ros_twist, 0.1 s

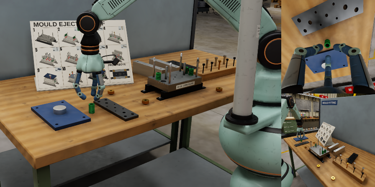R 390 426 969, -1 0 -100, -66 75 1, 33, tips 0 -25 147, 21 12 147, -21 12 147. Base. Camera -540 973 1380, 72 -60 -35, -63 -78 4

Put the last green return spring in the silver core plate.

twist: {linear: {x: 0.004, y: -0.010, z: -0.091}, angular: {x: 0.00, y: 0.00, z: 0.00}}
gripper: {position: 0.033}
thumb: {thumb_x: 0.000, thumb_y: 0.000, thumb_z: 0.000}
index: {index_x: 0.000, index_y: 0.000, index_z: 0.000}
middle: {middle_x: 0.000, middle_y: 0.000, middle_z: 0.000}
cmd_vel: {linear: {x: 0.000, y: 0.000}, angular: {z: 0.00}}
